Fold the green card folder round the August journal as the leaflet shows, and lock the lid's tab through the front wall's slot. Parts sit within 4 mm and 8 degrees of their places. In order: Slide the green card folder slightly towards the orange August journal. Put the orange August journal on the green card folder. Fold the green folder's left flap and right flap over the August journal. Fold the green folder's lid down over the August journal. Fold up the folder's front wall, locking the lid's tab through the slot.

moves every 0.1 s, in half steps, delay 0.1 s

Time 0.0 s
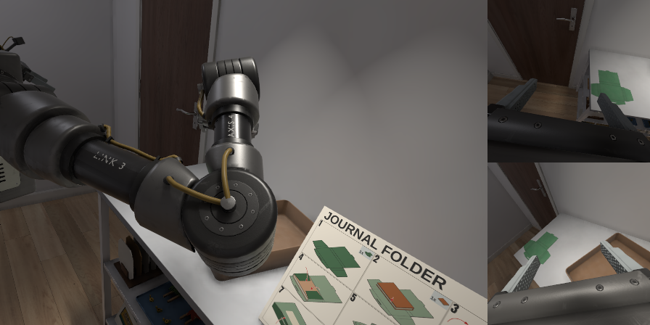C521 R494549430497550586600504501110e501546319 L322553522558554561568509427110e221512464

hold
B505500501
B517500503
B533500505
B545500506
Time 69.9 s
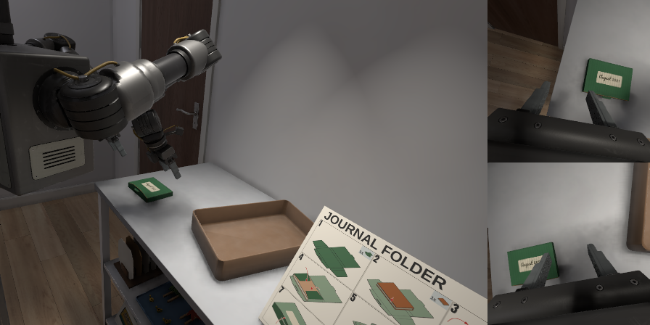C521 R448608484533588534571500430066e466504470 L387609519533588534572500430066e326521534

hold
hold
hold
hold
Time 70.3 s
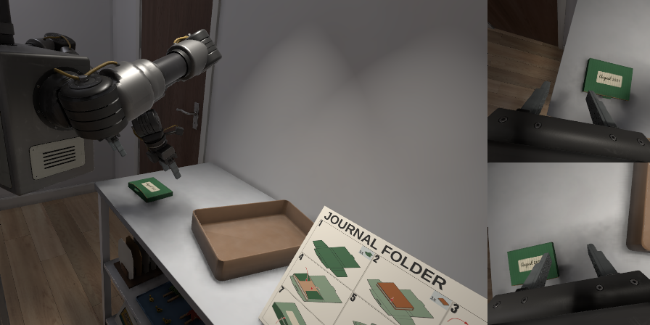C521 R448608484533588534571500430066e466504470 L387609519533588534572500430066e326521534

hold
hold
hold
hold
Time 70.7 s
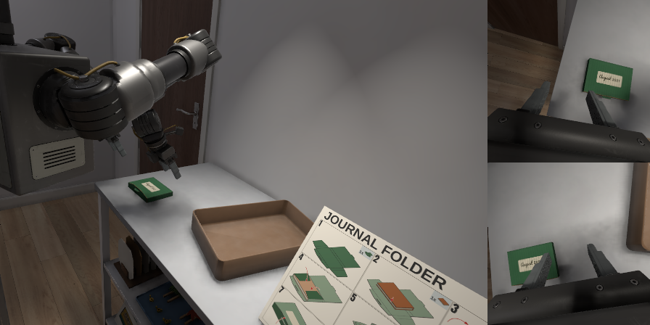C521 R448608484533588534571500430066e466504470 L387609519533588534572500430066e326521534

done
